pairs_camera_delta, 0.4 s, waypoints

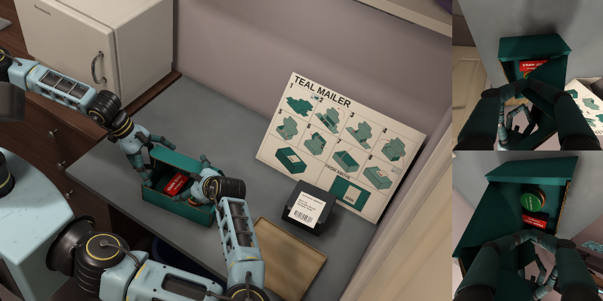R -84 87 1265, -39 -3 92, -54 82 -20, 0, tips 19 -3 126, 19 9 131, -19 66 131, -19 -68 130. L -194 37 1297, 50 66 56, 42 -75 51, 0, tips 19 6 131, 19 -7 130, -19 -66 131, -19 66 132. Base. Camera 1139, 9 -67 -74

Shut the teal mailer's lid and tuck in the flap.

R: position x=-7 y=+18 z=+9 rotation rx=+7.2 ry=+2.6 rz=-2.2 thumb thumb_x=+0 thumb_y=+1 thumb_z=+0 index index_x=+0 index_y=-5 index_z=-2 ring ring_x=+0 ring_y=+9 ring_z=+4 | L: position x=-4 y=+14 z=+9 rotation rx=+3.5 ry=+1.1 rz=-0.8 thumb thumb_x=+0 thumb_y=-1 thumb_z=-1 index index_x=+0 index_y=+3 index_z=+0 middle middle_x=+0 middle_y=+0 middle_z=+0 ring ring_x=+0 ring_y=+0 ring_z=-1
